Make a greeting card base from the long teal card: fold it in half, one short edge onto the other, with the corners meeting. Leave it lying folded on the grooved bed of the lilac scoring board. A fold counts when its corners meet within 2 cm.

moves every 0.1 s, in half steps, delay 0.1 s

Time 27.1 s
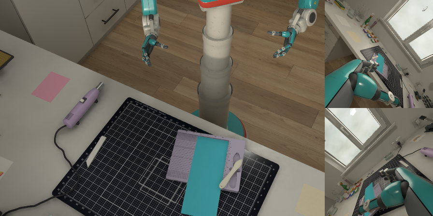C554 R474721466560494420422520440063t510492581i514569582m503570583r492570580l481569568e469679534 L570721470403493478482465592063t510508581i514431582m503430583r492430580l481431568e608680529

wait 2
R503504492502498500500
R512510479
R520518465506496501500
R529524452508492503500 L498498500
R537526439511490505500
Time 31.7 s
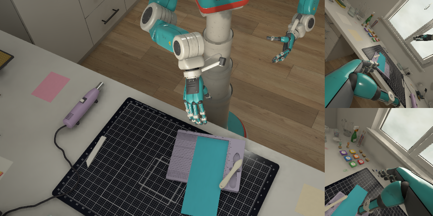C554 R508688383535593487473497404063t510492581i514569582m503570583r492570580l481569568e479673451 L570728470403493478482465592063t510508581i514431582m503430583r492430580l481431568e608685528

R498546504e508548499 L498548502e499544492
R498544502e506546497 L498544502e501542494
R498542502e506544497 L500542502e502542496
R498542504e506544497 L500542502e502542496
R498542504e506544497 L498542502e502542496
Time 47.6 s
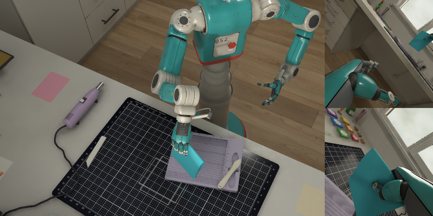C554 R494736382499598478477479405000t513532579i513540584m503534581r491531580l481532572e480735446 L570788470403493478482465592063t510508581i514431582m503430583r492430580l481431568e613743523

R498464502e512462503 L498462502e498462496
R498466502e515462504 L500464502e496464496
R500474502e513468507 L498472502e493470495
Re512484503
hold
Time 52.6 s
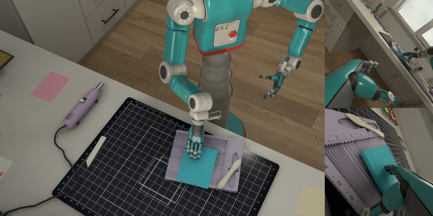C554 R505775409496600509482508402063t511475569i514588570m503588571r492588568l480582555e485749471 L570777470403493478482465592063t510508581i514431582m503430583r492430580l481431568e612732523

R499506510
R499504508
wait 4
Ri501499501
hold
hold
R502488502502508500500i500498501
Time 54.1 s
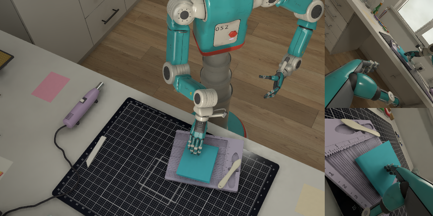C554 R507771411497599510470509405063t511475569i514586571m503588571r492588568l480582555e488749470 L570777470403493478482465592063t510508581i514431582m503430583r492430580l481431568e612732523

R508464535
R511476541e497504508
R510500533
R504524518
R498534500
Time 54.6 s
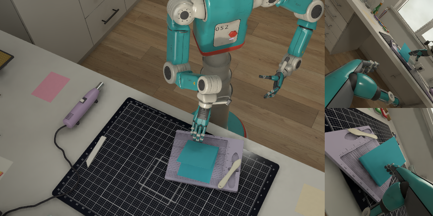C554 R510764419498599510468509406063t511475569i514587570m503588571r492588568l480582555e489750472 L570777470403493478482465592063t510508581i514431582m503430583r492430580l481431568e612732523

R494538487
R492540483
R495540489
R496528496
R498514502
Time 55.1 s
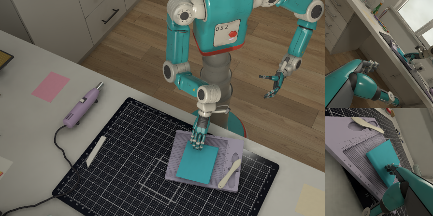C554 R509774416498599510468509406063t511475569i514587569m503588570r492588568l480582555e488751474 L570777470403493478482465592063t510508581i514431582m503430583r492430580l481431568e612732523

Ri500500501
hold
hold
R499478506
R501458512m500498502
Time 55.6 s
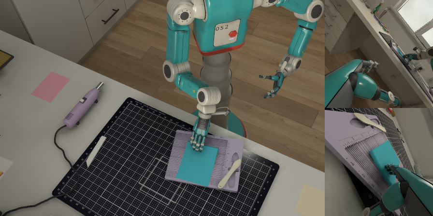C554 R509776416497599510468508406063t511475569i514588569m502589570r492588568l480582555e488751475 L570777470403493478482465592063t510508581i514431582m503430583r492430580l481431568e612732523

R504460520i500498501
R505474526i500499500
R504486522500498500500m500500499
R501494512
Rm500501499
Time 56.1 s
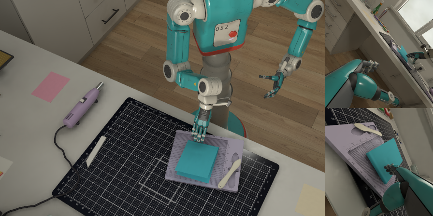C554 R511768421497599510468509406063t511475569i514587570m503587571r492588568l480582555e488751475 L570777470403493478482465592063t510508581i514431582m503430583r492430580l481431568e612732523

R498502498i500501500
R496516496
R495530494
R495534494
R498528498
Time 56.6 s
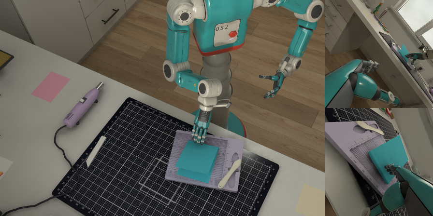C554 R511772420497599510468509406063t511475569i514588570m503588570r492588568l480582555e488752476 L570777470403493478482465592063t510508581i514431582m503430583r492430580l481431568e612732523

R498522504
R501518506m500499501
R499512506i500498501
R498506504i500496503m501497503
R498492500m501495504
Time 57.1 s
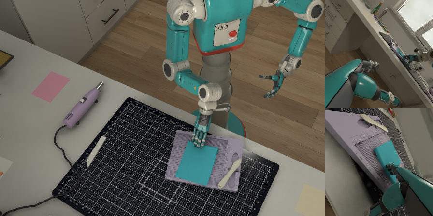C554 R511777420497600509468507405063t511475569i514591567m502591568r492589567l480582555e488752478 L570777470403493478482465592063t510508581i514431582m503430583r492430580l481431568e612732523

R498476498i500495504
R498460502i500495503m501495503
R499456508i500498501
R499470506i500501499m500500499
R498488504m500502499
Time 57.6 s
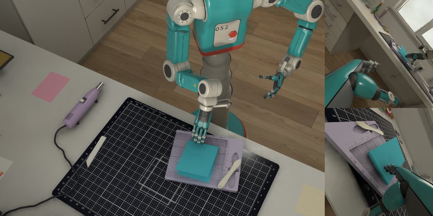C554 R511770421497599510468509405063t511475569i514585571m503585572r492588568l480582555e489752476 L570777470403493478482465592063t510508581i514431582m503430583r492430580l481431568e612732523

Ri500502499
hold
hold
hold
hold
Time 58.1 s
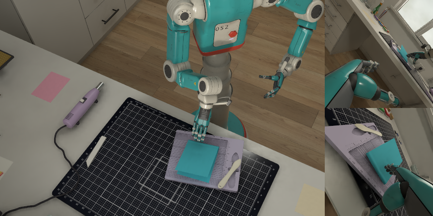C554 R511768421497599510468509406063t511475569i514587570m503587571r492588568l480582555e489752475 L570777470403493478482465592063t510508581i514431582m503430583r492430580l481431568e612732523

hold
R539498488500504498500e523490471
R574502478500506500500e543482453
R556516480500504500500e528484465
R517530490e500492486
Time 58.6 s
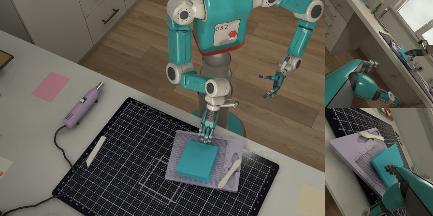C554 R519769418498599510466509406063t511475569i514587570m503587571r492588568l480582555e493750470 L570777470403493478482465592063t510508581i514431582m503430583r492430580l481431568e612732523

R498532496e492498497
R494528499
R496524502
R501520508
Rm499499500
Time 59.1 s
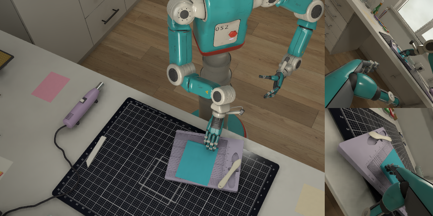C554 R521775416498599510466509406063t511475569i514588570m503588571r492588568l480582555e492749470 L570777470403493478482465592063t510508581i514431582m503430583r492430580l481431568e612732523

R498506502m499497502
R496492498i501496503m500496503
R496474498i501495504m500496504r500499501
R498460502m500497503
R495456511i500499501m500499501
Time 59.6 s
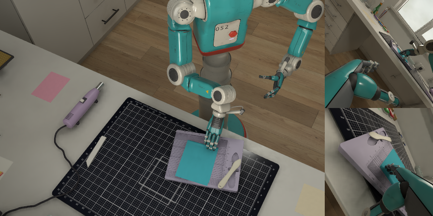C554 R521774416498599510466508406063t511475569i514587570m503588570r492588568l480582555e493749469 L570777470403493478482464592063t510508581i514431582m503430583r492430580l481431568e612732523

R472470517i500501499m500501499
R444488522m500501499
R430496526
R432502526i500501500
R455518515
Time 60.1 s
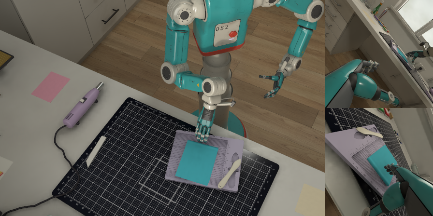C554 R514768420498599510466509406063t511475569i514587570m503588571r492588568l480582555e485750472 L570777470403493478482465592063t510508581i514431582m503430583r492430580l481431568e612732523

R482532502
R496532496
R498528496
R500522502
R501518508
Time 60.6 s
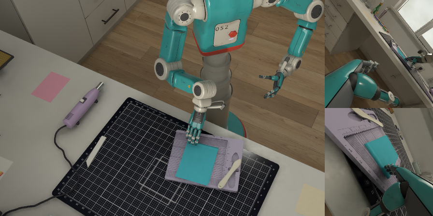C554 R506774422498599510466509406063t511475569i514588570m503588571r492588568l480582555e481751477 L570777470403493478482465592063t510508581i514431582m503430583r492430580l481431568e612732523

R501512508
R500506504i500497502
R498492498i500496503m501496503
R498476498i500495503m501496504
R498460502i500496503m501497503
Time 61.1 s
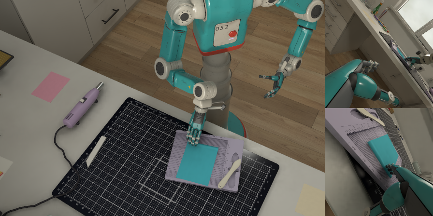C554 R506776423498600509466508406063t511475569i514590568m502590568r491589567l480582555e481751478 L570777470403493478482465592063t510508581i514431582m503430583r492430580l481431568e612732523

R499454508i500499500m500499501
R499470508i500501499m500501499
Ri500502499
hold
hold
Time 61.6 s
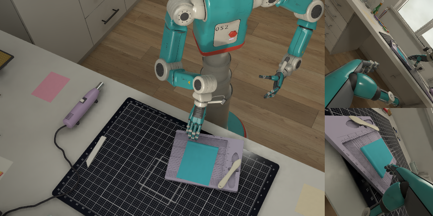C554 R506768423498599510466509406063t511475569i514587570m503588571r491588568l480582555e481750475 L570777470403493478482465592063t510508581i514431582m503430583r492430580l481431568e612732523

R511476507488500503500
R522452514479498506500
R526444517475496509500
R526446517475496509500
R526446517475498507500
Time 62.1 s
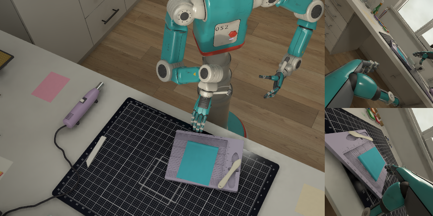C554 R511759425493600496467493406063t511475569i514588570m503588571r491588568l480582555e483750475 L570777470403493478482465592063t510508581i514431582m503430583r492430580l481431568e612732523

R522450518477498507500e532504496
R514468513487498506500e527506503
hold
hold
R496500500500500498500
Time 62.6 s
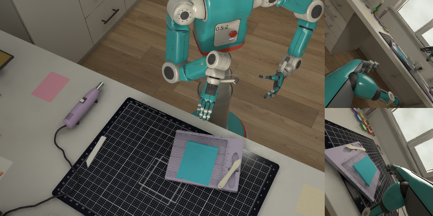C554 R515751427488598482470480407063t511475569i514588570m503588571r491588568l480582555e488751474 L570777470403493478482465592063t510508581i514431582m503430583r492430580l481431568e612732523

hold
hold
hold
hold
hold
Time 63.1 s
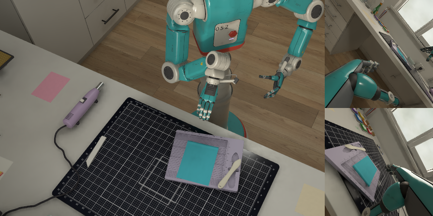C554 R515751427489598482469480407063t511475569i514588570m503588571r491588568l480582555e488751474 L570777470403493478482465592063t510508581i514431582m503430583r492430580l481431568e612732523

hold
hold
hold
hold
hold
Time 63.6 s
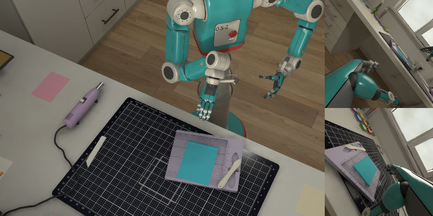C554 R515751427489598482469480407063t511475569i514588570m503588571r491588568l480582555e488751474 L570777470403493478482465592063t510508581i514431582m503430583r492430580l481431568e612732523

done
